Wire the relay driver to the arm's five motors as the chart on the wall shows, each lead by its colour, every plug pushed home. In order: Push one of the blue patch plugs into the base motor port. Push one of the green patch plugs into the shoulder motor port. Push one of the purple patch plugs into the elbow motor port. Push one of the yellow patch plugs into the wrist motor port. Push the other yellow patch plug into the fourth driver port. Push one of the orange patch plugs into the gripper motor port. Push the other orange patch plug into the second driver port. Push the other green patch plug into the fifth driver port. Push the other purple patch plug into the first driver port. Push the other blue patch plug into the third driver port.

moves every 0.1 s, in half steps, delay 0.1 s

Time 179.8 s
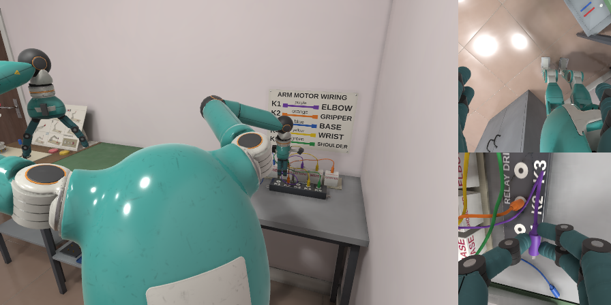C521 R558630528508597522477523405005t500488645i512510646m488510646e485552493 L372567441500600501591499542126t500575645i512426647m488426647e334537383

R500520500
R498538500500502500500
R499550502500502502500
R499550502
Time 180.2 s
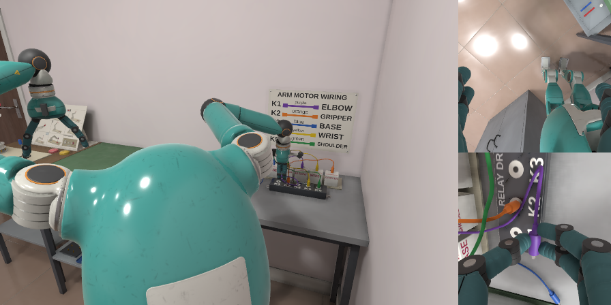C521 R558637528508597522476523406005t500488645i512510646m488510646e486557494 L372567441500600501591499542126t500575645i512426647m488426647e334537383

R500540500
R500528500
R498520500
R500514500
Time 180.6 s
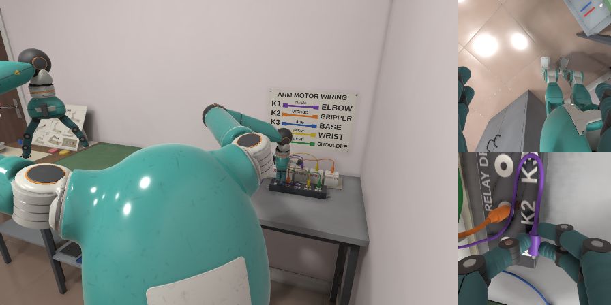C521 R558644528507597522476523406005t500488645i512510646m488510646e486561495 L372567441500600501591499542126t500575645i512426647m488426647e334537383

R500508500
hold
hold
R500504500t500519491i500486494m500485494
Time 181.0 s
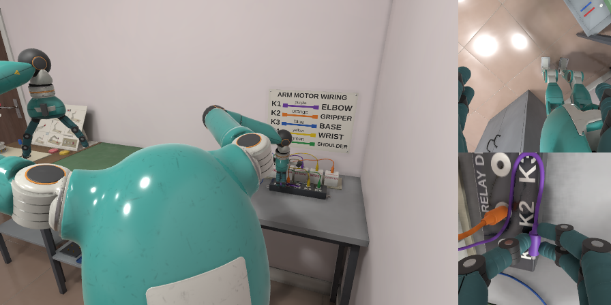C521 R558645528507597522476523406005t500488645i512510646m488510646e486561495 L372567441500600501591499542126t500575645i512426647m488426647e334537383

Rt500514494i500489496m500488496
R500508502t500511495i500491496m500491496
R500512502t500509496i500493497m500492497
R500514502t500508497i500494498m500493498
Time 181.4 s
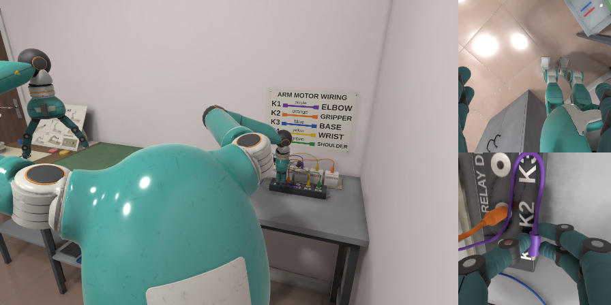C521 R558645528507597522476523406006t500487645i512511646m488510646e487562495 L372567441500600501591499542126t500575645i512426647m488426647e334537383

R501518504t500507497i500495498m500495498
Rt500507498m500495499
Rt500506498i500496499m500496499
hold
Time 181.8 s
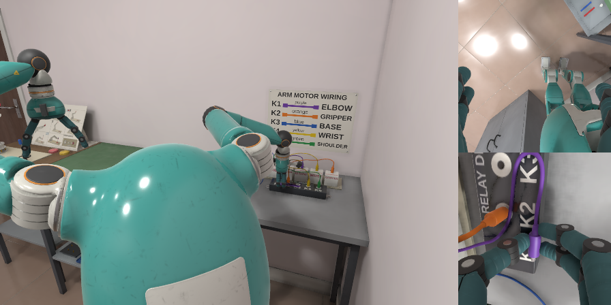C521 R558645528508597522476524406007t500487645i512511646m488511646e487562495 L372567441501600501591499542126t500575645i512426647m488426647e334537383

Rt500505499i500496499
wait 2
R500508500t500510497i500492497m500491497
R500498500t500518492i500485494m500485494
R500476500501502496500t500524487i500481491m500480491
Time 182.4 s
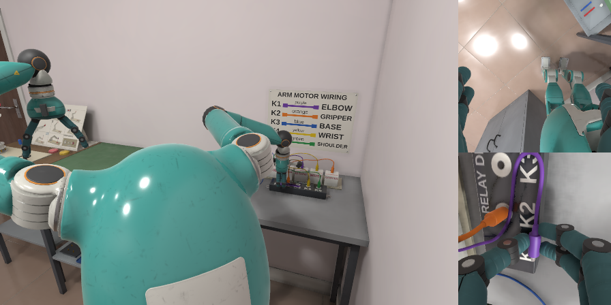C521 R558645528507597522476523406006t500488645i512511646m488511646e487562495 L372567441500600501591499542126t500575645i512426647m488426647e334538383

R500454500503502487500t500524487
R500444498506502476500e449478475
R500450498511502469500
R502454500512504464500
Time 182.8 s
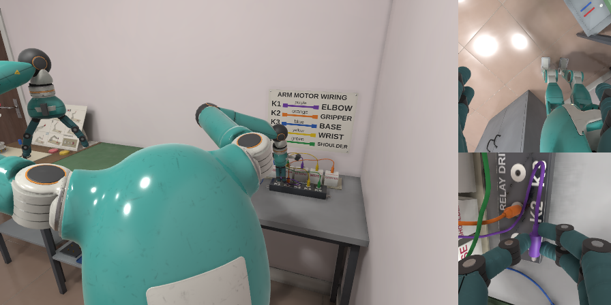C521 R559635528523594527479532408005t500488644i512511646m488511646e477559490 L372567441500600501591499542126t500575645i512426647m488426647e334537383

R504458499509504463500
R506460499509504463500
R508462498509504463500
R508464498507504463500
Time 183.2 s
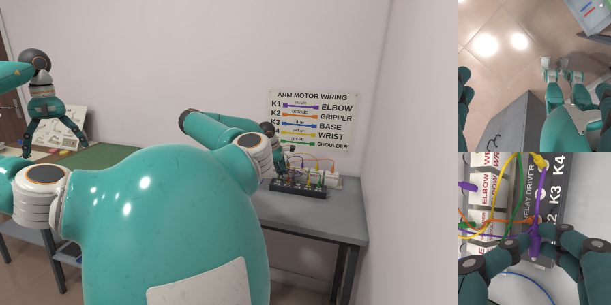C521 R560625528548582533486543411005t500488644i512511646m488511646e464564482 L372567441500600501591499542126t500575645i512426647m488426647e334537383

R510466498507504463500e458532463
R512468497507504463500e463534466
R512468499507504461500
R512470499505504462500
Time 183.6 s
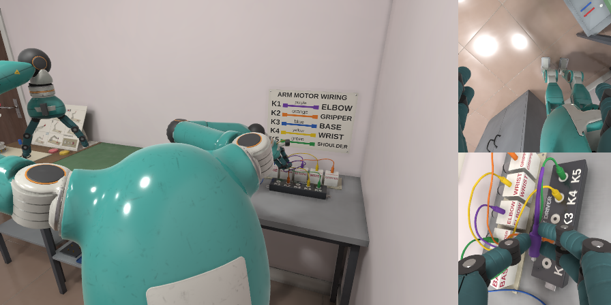C521 R563618528568564535497551414005t500488644i512511646m488511646e456572475 L372567441500600501591499542126t500575645i512426647m488426647e334537383

R514468499505504462500
R516470498503504462500
R516474498503504462500
R516474500501502463500
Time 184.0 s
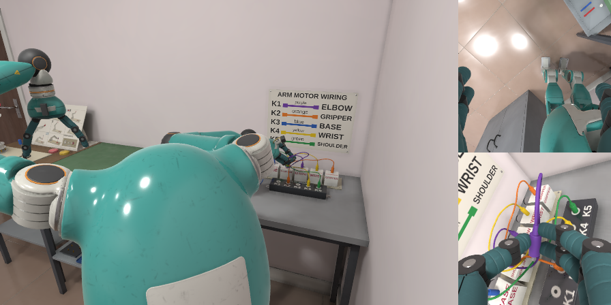C521 R566611527584541534509553415005t500488644i512511646m488511646e452581470 L372567441500600501591499542126t500575645i512426647m488426647e334537383

R518472500499502461500
R520472499499502461500
R520476499497500462500
R520476497493498463500
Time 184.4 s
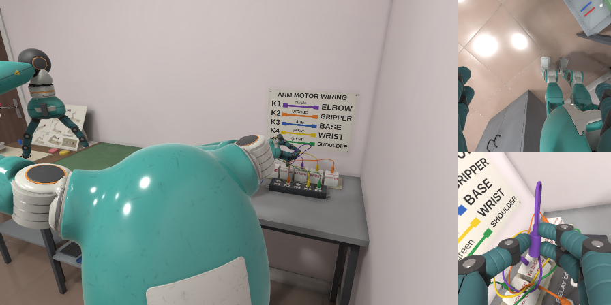C521 R570604527593517533522547415005t500488644i512511646m488511646e454597466 L372567441500600501591499542126t500575645i512426647m488426647e334537383

R516478496489494466500
R510482498484490469500
R505486497481486474500
R500494498481484482500
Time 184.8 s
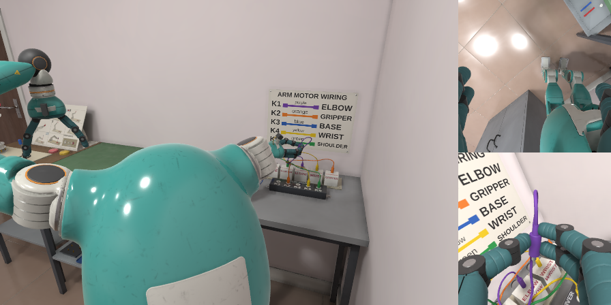C521 R573600527592499539537531413005t500489644i512511646m488511646e456604464 L372567441500600501591499542126t500575645i512426647m488426647e334537383

R491500498483482488500e477396530
R481508498484478492500e484396529
R473518500482472492500e490420519
R468526504480468495500e496452509
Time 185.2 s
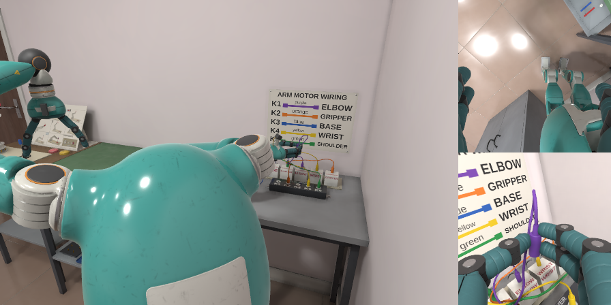C521 R570601527586498551550518416005t500489644i512511646m488511646e453588468 L372567441500600501591499542126t500575645i512426647m488426647e334537383

R464532505483466496500e497480503
R462540503484466496500e499508496
R462548503488466493500e500532492
R464552503489464490500e505552488
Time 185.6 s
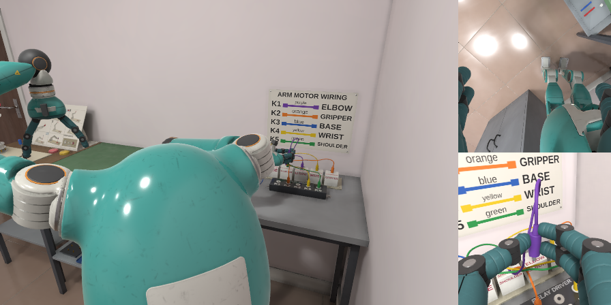C521 R562608528571502570570506429005t500489644i512511646m488511646e452583469 L372567441500600501591499542126t500575645i512426647m488426647e334538383

R468562504491464490500e513572486
R472572505495464489500e521586485
R477580508497464488500e531594484
R488588509499466488500e542596486
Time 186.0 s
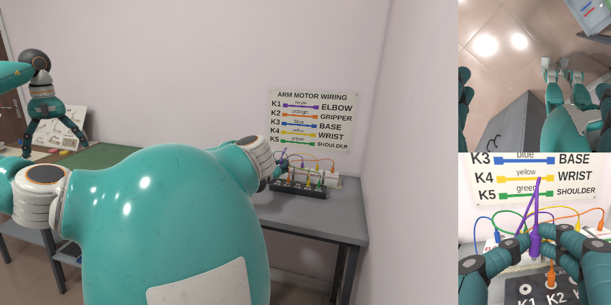C521 R554625530547501588588495453005t500489644i512511646m488511646e456602465 L372567441500600501591499542126t500575645i512426647m488426647e334537383

R498586515500472490500e549586490
R509556529501482494500e545552507
R514526542
R510506533
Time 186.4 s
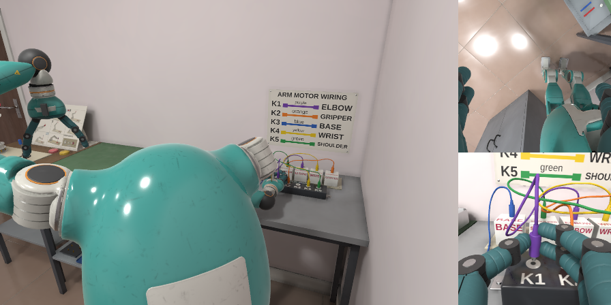C521 R555637536534498594593490466005t500489644i512511646m488511646e465614466 L372567441500600501591499542126t500575645i512426647m488426647e334537383

hold
hold
hold
R502506501496500501500
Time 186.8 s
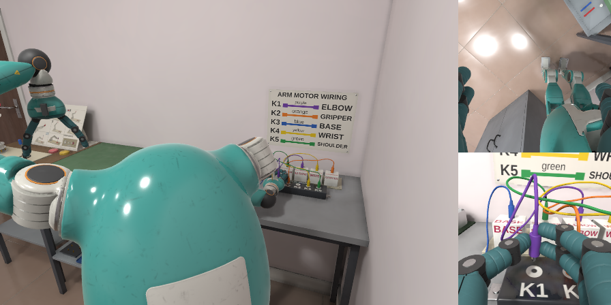C521 R555637537534498594593490466005t500489644i512511646m488511646e466614467 L372567441500600501591499542126t500575645i512426647m488426647e334537383

R504514501494500501500
R502516501
R500516500
R500514500
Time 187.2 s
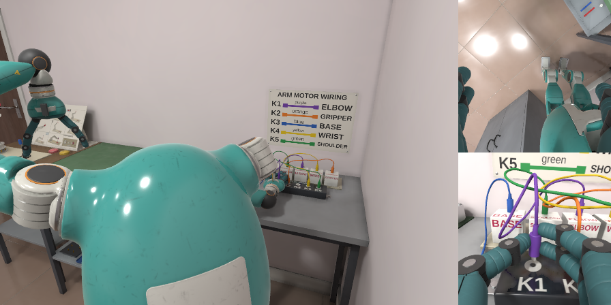C521 R556640537534501594594490466005t500489644i512511646m488511646e467615467 L372567441500600501591499542126t500575645i512426647m488426647e334537383

R500514500
R500514500
R500518498
R500520498
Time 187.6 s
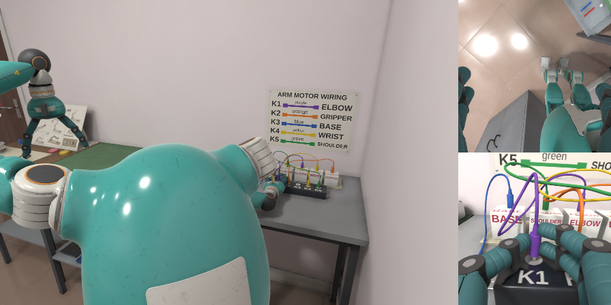C521 R555642537534500594594490466005t500489644i512511646m488511646e467616466 L372567441500600501591499542126t500575645i512426647m488426647e334537383

R500524500
R500526500e504504501
R500528500
R502522500
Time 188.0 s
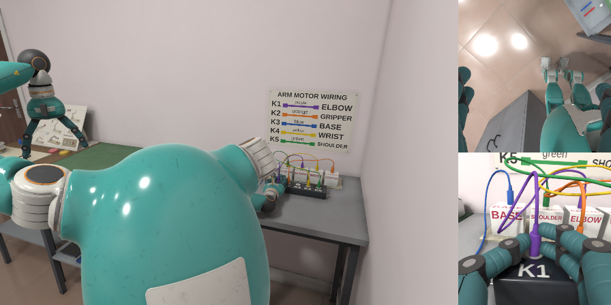C521 R555644538534499594593490466005t500489644i512511646m488511646e468617466 L372567441500600501591499542126t500575645i512426647m488426647e334537383

hold
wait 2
R500510498t500521489i500483492m500483492
R500502498t500510495i500493496m500492496
R501502498t500496500i500504499m500504499
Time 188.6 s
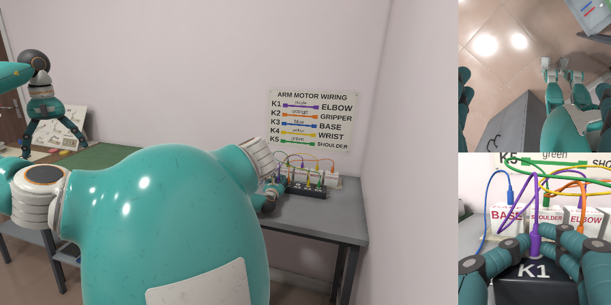C521 R555644538534500594593490466005t500488644i512511646m488511647e467617466 L372567441501600501591499542126t500575645i512426647m488426647e334538383

R499502494t500492501i500508500m500508500
R491500471t500491501i500508500m500508500
R481498449499498502500t500493501i500507501m500507501
R483490455493492512500t500497501i500503501e485494487
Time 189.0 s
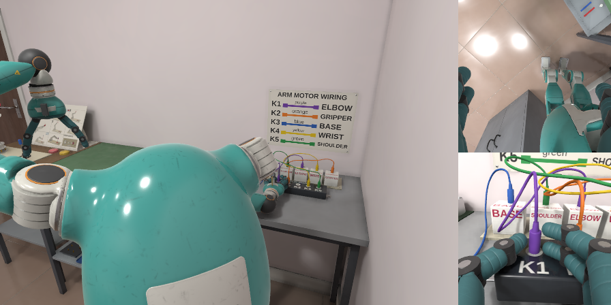C521 R554644534534501594594490466020t500481645i512518646m488518646e465617463 L372567441500600501591499542126t500575645i512426647m488426647e334537383

R487482472489484521500i500500501m500501500e500490510
R491480488484480527500t500501500i500499500m500499500
R490484494482478527500
R489482498482478527500
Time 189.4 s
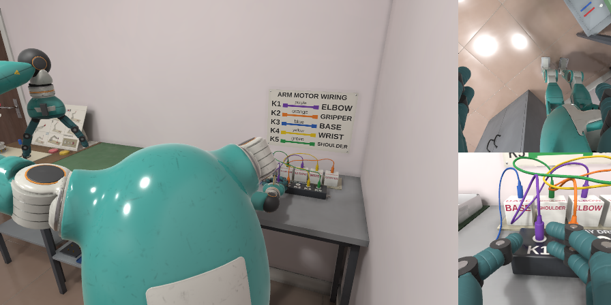C521 R551641528522515597598502478023t500479646i512519647m488520647e466615466 L372567441500600501591499542126t500575645i512426647m488426647e334537383

R488484501480480528500
R487484505476482527500
R484484510473484525500e525474541
R481484513473488523500
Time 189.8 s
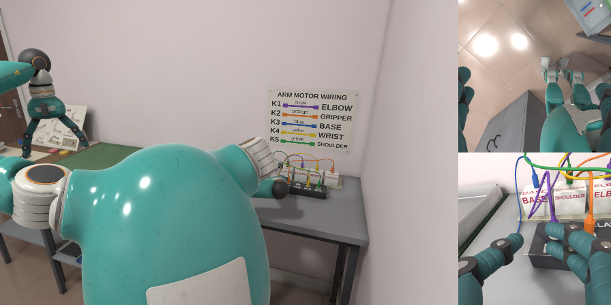C521 R548638529503533594598518490022t500480646i512519647m488519647e471612473 L372567441500600501591499542126t500575645i512426647m488426647e334537383

R479484515470490522500
R476486518468496520500
R474486519467502518500
R469486518467506516500
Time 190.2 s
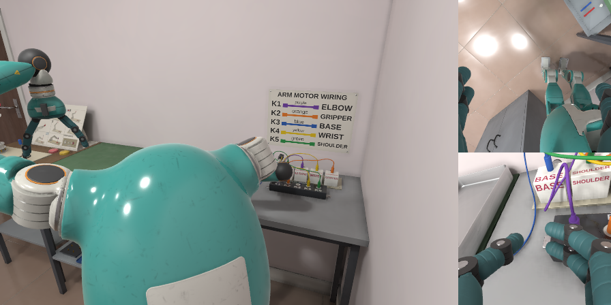C521 R543635532492553585594532489022t500480646i512519647m488519647e472604479 L372567441500600501591499542126t500575645i512426647m488426647e334537383

R469490516466510514500
R468492514466516512500
R468492512467518510500
R467492510469520508500
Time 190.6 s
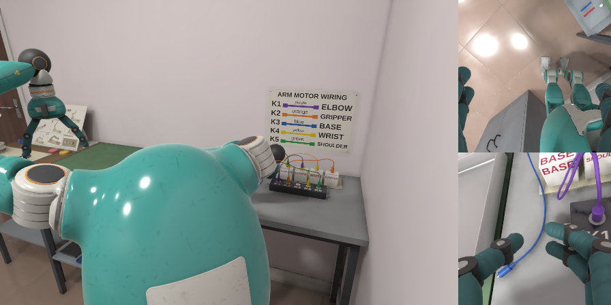C521 R536633535493571570589537472022t500480646i512519647m488519647e466594479 L372567441500600501591499542126t500575645i512426647m488426647e334537383

R467494508469522508500
R466496506471524507500
R465498507471526507500
R464500505473528507500
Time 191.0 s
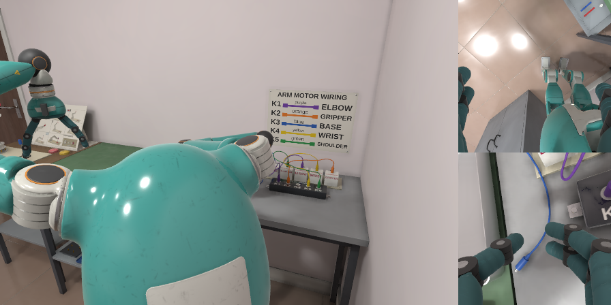C521 R529632536499584554580533450022t500480646i512519647m488519647e459585477 L372567441500600501591499542126t500575645i512426647m488426647e334537383

R466500502473528507500
R463502501473526507500
R463502501475528506500
R463504499475528506500
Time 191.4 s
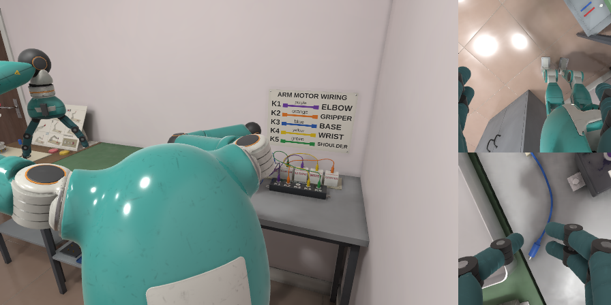C521 R521633536504593536566525429022t500480646i512519647m488519647e456580474 L372567441500600501591499542126t500575645i512426647m488426647e334537383

R462506497475528508500
R464510496475528508500
R466516496475530508500
R468520497475530508500
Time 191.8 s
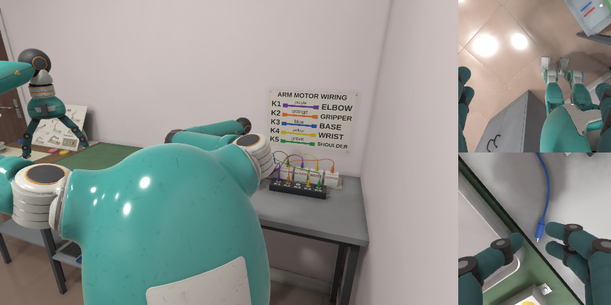C521 R514634535504598520551515415022t500480646i512519647m488519647e455577474 L372567441500600501591499542126t500575645i512426647m488426647e334537383

R475526498477528508500
R485534498481522507500
R494536499487516505500e516506517
R498524500493508504500
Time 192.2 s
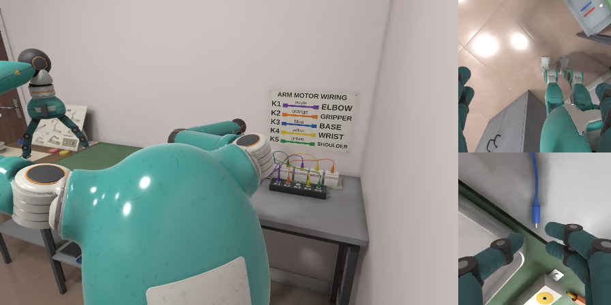C521 R509641534501600501531501405022t500480646i512519647m488519647e459578478 L372567441500600501591499542126t500575645i512426647m488426647e334538383

R498508500499502502500
hold
hold
R516520504
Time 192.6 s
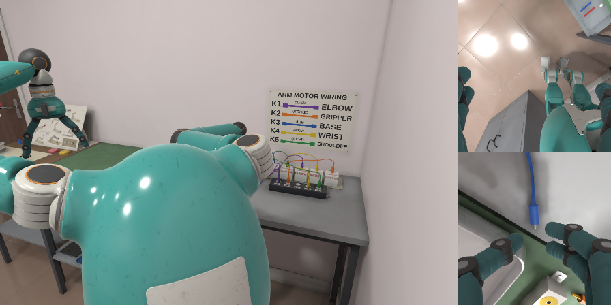C521 R509643534500600500529500404022t500480646i512519647m488519647e459578478 L372567441500600501591499542126t500575645i512426647m488426647e334538383

R529540509
R527546508500498500500
R512540505
R502532501
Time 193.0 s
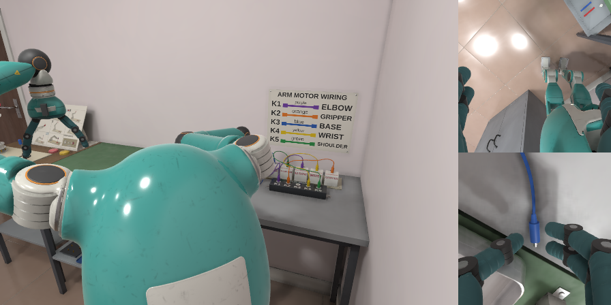C521 R513650535500600499530500405022t500480646i512519647m488519647e463583481 L372567441500600501591499542126t500575645i512426647m488426647e334538383

R500522500
R500510500
hold
hold
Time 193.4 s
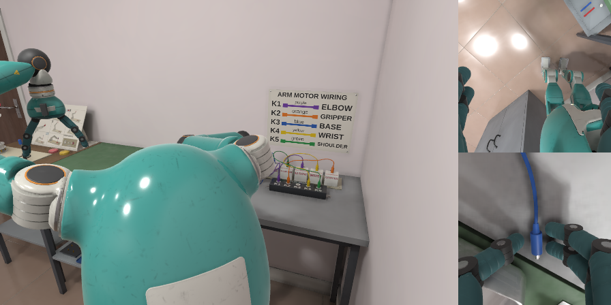C521 R513653536500600500530500405022t500480645i512519646m488519647e464584481 L372567441500600501591499542126t500575645i512426647m488426647e334538383

hold
Rt500504500i500495500m500495500
R501508498
Rm500495500
Rt500504500i500495500m500495500
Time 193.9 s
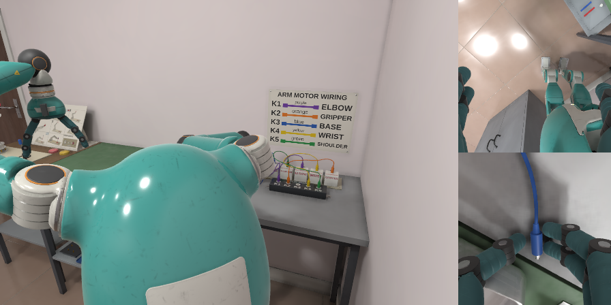C521 R513653536500600500530500405016t500483645i512516646m488516647e464584481 L372567441500600501591499542126t500575645i512426647m488426647e334538383

Rt500504500i500496500m500495500
Rt500504500i500496500m500495500
Rt500504500i500496500m500495500
Rt500499500i500496500m500501500
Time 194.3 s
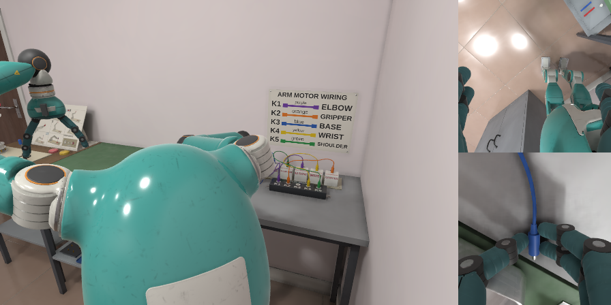C521 R513653536500600500530501405009t500485646i512511646m488512647e463584481 L372567441500600501591499542126t500575645i512426647m488426647e334538383

Rt500499500i500495500m500501500
Rt500505498i500497499m500495498
Rt500516494i500491496m500488495
Rt500524488i500485492m500482492
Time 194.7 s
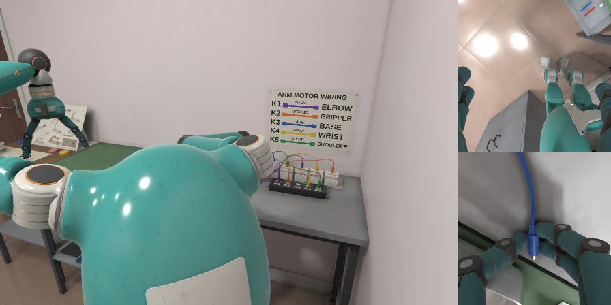C521 R513653536500600500530500405006t500486645i512509646m488510646e463584481 L372567441500600501591499542126t500575645i512426647m488426647e334538383

R500508498t500525487i500483491m500481491
hold
hold
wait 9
R501478498500502500500
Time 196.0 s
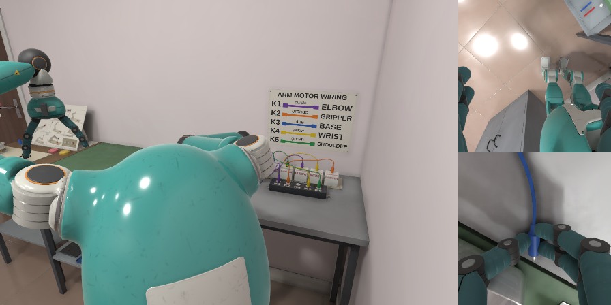C521 R513653536500600500530500405004t500488644i512508646m488510646e464585481 L372567441500600501591499542126t500575645i512426647m488426647e334538383

R507450496502508501500
R531428490509518502500t500521489i500485493m500483492e499456506
R559428481511528503500t500517492i500488495m500486494e512454514
R581442476513532503500t500513494i500491496m500489495e524464521
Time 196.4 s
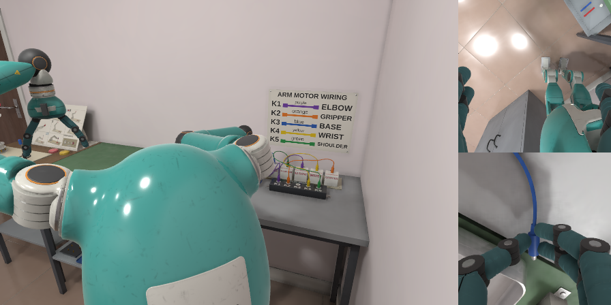C521 R518642534499600504521505402004t500488644i512508646m488510646e464577482 L372567441500600501591499542126t500575645i512426647m488426647e334537383

R593458475513534501500t500509496i500494497m500492497
R600468478512536497500t500505499i500497499m500495499
R601472482513536495500
R599478484511532495500t500506498
